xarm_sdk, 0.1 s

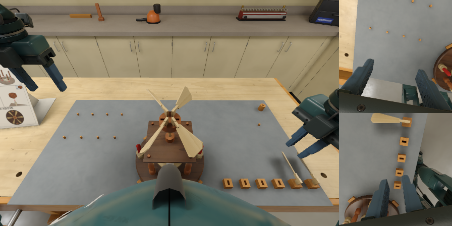R 283 -311 213, -1 3 -100, -94 -34 0, 22. L 425 328 290, 0 0 -100, -1 -100 0, 70. Base. Head 0 47. Camera 109 0 523, 68 0 -73, 0 -100 0
right.set_servo_cartesian([283.5, -310.8, 212.6, -179.9, 2.0, -70.4])
right.set_gripper_position(172)
left.set_servo_cartesian([424.6, 328.2, 290.2, -179.9, 0.1, -0.5])
left.set_gripper_position(539)
base.move(0.0, 0.0, 0.0)
head.move(0.0, 47.1)

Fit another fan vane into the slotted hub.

right.set_servo_cartesian([278.5, -347.7, 196.6, -179.9, 2.0, -53.9])
